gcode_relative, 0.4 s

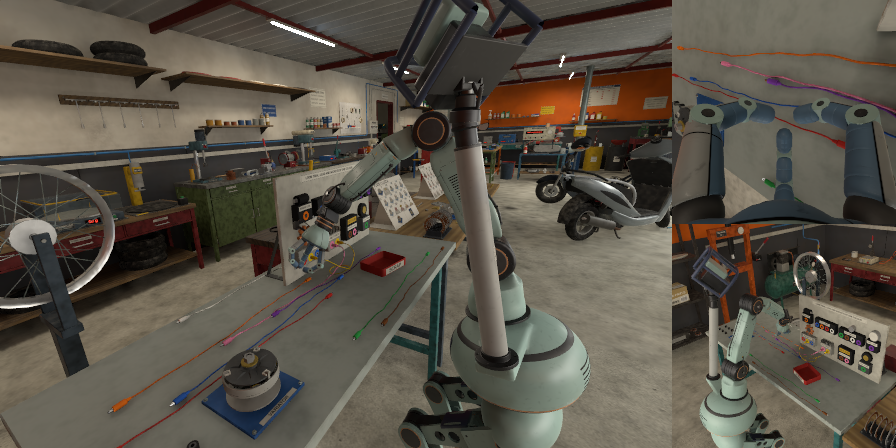R 452 271 924, 23 54 -81, -23 -78 -59, 23, tips 0 -19 133, 17 10 132, -17 10 133. Base. Camera -240 876 1333, 63 -72 -28, -76 -65 -5

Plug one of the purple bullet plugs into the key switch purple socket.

G91 G1 X11.1 Y44.2 Z-28.6 A1.2 B1.7 C15.8 S22.9
